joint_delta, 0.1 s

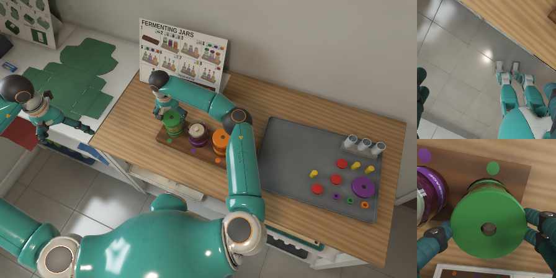R joints 97 31 -70 68 -89 94 166, 540 -37 133, 0 0 -100, 33 95 0, 71, tips 0 -43 145, 12 46 146, -12 45 146. L joints 113 80 -69 102 -63 109 -38, 396 272 341, 0 0 -100, 0 -100 0, 126, tips 0 75 145, 12 -74 147, -12 -74 147. Torso joints 480. Base. Camera -73 -181 1088, 46 1 -89, -11 -99 -7

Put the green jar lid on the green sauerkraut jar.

R502500498501501504491484t500499500i500500501m500500501 L501500501500500501500500 B500500500
